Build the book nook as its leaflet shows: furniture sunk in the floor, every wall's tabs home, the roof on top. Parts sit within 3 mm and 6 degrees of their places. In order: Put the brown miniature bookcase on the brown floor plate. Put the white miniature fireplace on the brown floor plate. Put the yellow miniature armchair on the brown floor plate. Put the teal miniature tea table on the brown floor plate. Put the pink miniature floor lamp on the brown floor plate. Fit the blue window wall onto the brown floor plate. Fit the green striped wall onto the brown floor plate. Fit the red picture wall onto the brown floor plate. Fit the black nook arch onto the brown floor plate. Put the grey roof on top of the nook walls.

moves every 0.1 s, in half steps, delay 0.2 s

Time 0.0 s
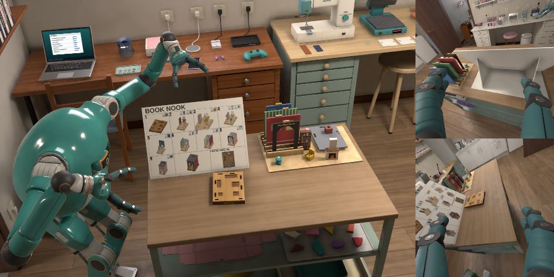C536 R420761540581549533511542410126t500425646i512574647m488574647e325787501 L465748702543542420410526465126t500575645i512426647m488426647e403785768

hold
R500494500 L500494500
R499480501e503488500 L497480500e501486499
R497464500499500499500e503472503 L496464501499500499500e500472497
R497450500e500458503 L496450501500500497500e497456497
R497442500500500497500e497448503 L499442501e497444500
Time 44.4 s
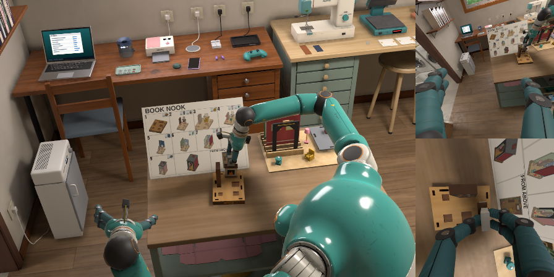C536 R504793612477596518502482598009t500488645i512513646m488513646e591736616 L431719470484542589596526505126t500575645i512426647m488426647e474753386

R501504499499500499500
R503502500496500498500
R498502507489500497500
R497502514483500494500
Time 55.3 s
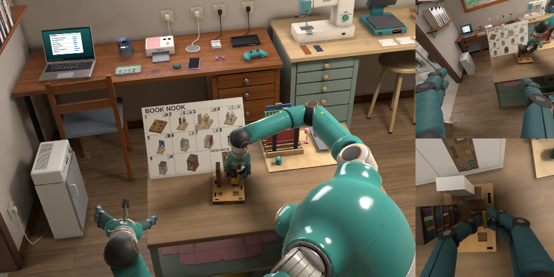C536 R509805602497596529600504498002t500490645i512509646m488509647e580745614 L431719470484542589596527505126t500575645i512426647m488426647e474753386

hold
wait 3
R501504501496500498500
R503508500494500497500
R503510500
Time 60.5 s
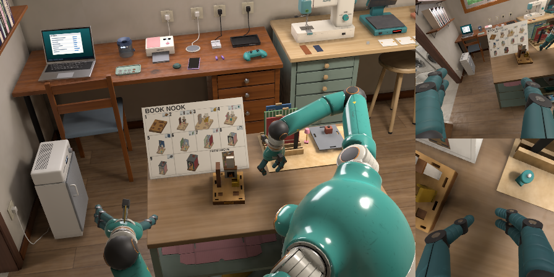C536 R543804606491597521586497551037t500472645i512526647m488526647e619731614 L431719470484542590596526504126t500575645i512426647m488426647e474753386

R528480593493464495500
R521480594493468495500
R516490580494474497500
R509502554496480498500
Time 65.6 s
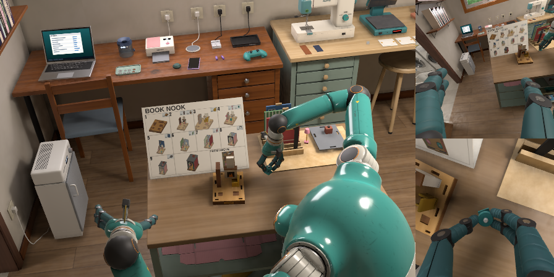C536 R539804608488598513590505544018t500482645i512517647m488517646e618732615 L431719470484542589596527505126t500575645i512426647m488426647e474753386

R446498447500536506500
R444496454501536504500e421522502
R442494461503538506500e415516496
R440492470503538506500
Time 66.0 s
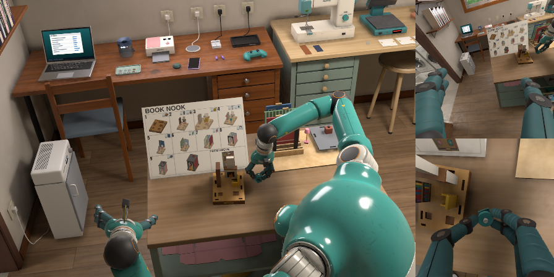C536 R528804597489598517598508519018t500482645i512517647m488517646e602738617 L431719470484542589596526505126t500575645i512426647m488426647e474753386

R440496479503536506500
R441494483504534504500
R447500484503530503500
R461512487503522503500
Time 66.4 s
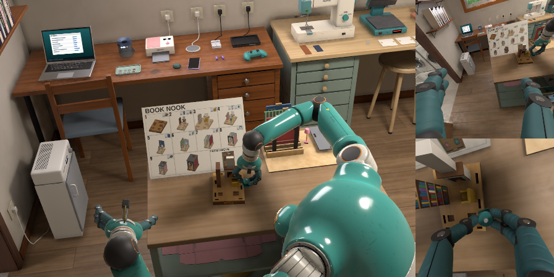C536 R515802590490597523599512492018t500482645i512517647m488517646e585742616 L431720470484542589596526505126t500575645i512426647m488426647e474753386

R478522493501514501500
R490524498
R499518501
R500512500
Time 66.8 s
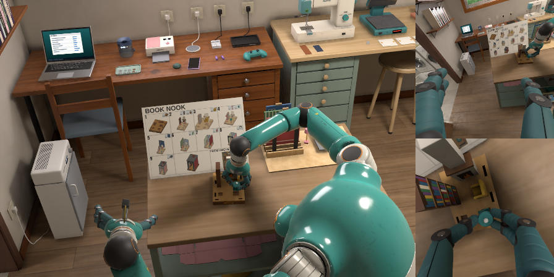C536 R506805587493596526596513475018t500482645i512517647m488517646e574745612 L431719470484542589596526505126t500575645i512426647m488426647e474753386

R501504499
hold
hold
hold
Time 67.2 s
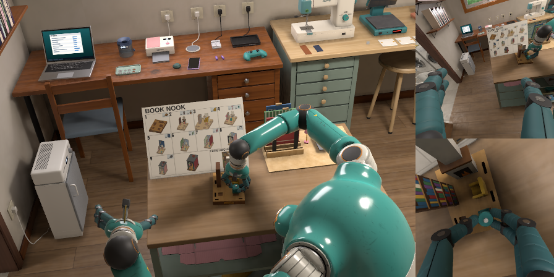C536 R506807587493596526596514475018t500482645i512517647m488517646e574747612 L431719470484542589596526505126t500575645i512426647m488426647e474753386

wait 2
R499506501497504500500
R500510503494508497500
R500510500494508497500
R500508500
R501506499499500499500t500507498
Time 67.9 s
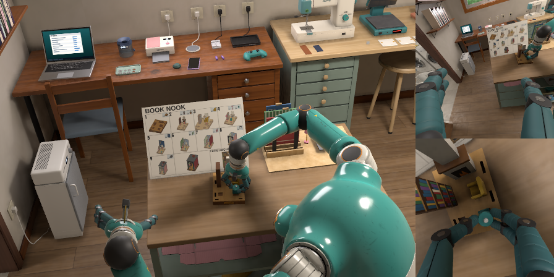C536 R506808588495597524595512472018t500482645i512517647m488517646e574747612 L431719470484542589596526505126t500575645i512426647m488426647e474753386

R503504497497498497500
R500502500492500491500
R496502504486500488500
R494504505485500487500
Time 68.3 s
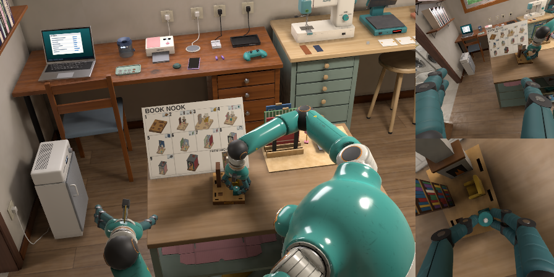C536 R507810587496597522595510470018t500481645i512517647m488517646e573748612 L431719470484542589596526505126t500575645i512426647m488426647e474753386

R494504505488500487500
R496504504492500491500
R499504501
hold
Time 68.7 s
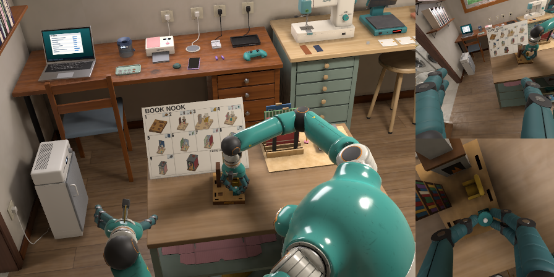C536 R506810588506599513595498470018t500481645i512517647m488516646e571749611 L431719470484542589596526505126t500575645i512426647m488426647e474753386

hold
hold
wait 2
Rt500504499i500497499m500497499
Rt500501500i500499500m500499500
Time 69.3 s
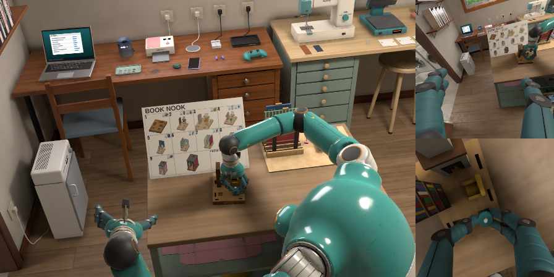C536 R506811588507599511595496470020t500480646i512518647m488517647e570749611 L431719470484542589596526505126t500575645i512426647m488426647e474753386

Rt500498500i500502500m500502500
Rt500497500i500503500m500503500
Rt500496500i500504500m500504500
Rt500494500i500507500m500507500
hold
Rt500497500
Rm500502500
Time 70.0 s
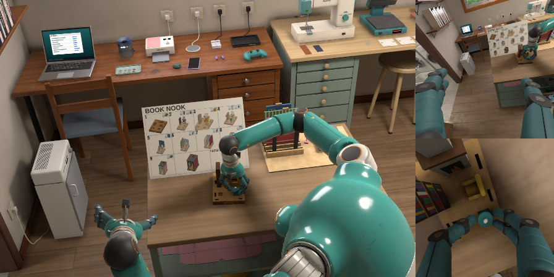C536 R506811588507599511595496470031t500475646i512523647m488522647e570749611 L431719470484542589596526504126t500575645i512426647m488426647e474753386

hold
Rm500501500
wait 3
R500494500
R499488499
R499476499
R501464499
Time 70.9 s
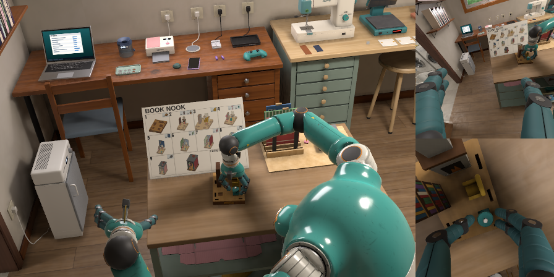C536 R506810588507599511595496470035t500473646i512526647m488526647e570749611 L431719470484542589596526505126t500575645i512426647m488426647e474753386

R515460505501494501500t500503499i500498499m500498499
R536466516503484500500t500506499i500495499m500496499
R557472529504474499500t500502500i500498500m500499500
R576478539504466499500t500504499i500497499m500497499
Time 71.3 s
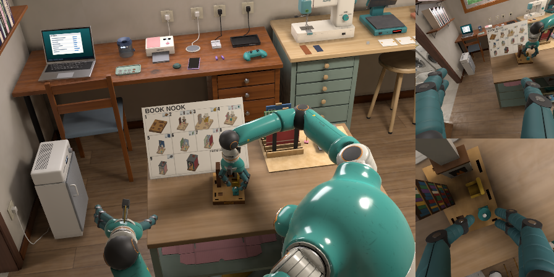C536 R507804588507599512596497471035t500474645i512525647m488525647e572746612 L431719470484542589596526505126t500575645i512426647m488426647e474753386

R586484543506464500500t500498501i500501501m500500501
R587486545507464499500i500501500
R586486546506462500500
R587484548506462500500t500499500
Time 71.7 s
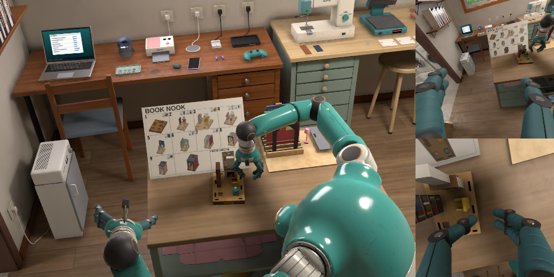C536 R522799596503599517600498494028t500478645i512522646m488523646e589740616 L431719470484542590596526504126t500575645i512426647m488426647e474753386

R589484546506462500500
R589484546506462500500
R587488548506464500500
R584490553506464503500
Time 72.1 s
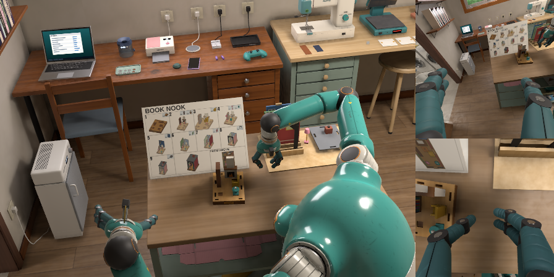C536 R540795606497598521598498522031t500475646i512523646m488523647e613732616 L431719470484542590596526504126t500575645i512426647m488426647e474753386

R581492562506462503500
R581496567506462503500
R580498570504462504500e571446432
R579498571504462504500
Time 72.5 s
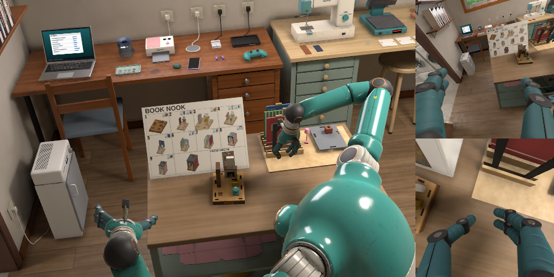C536 R559793618490597523588498548031t500475646i512523646m488523647e637718604 L431719470484542590596526504126t500575645i512426647m488426647e474753386

R580496573504462504500
R582500572506460503500
R577496573505460506500
R577498573504462504500
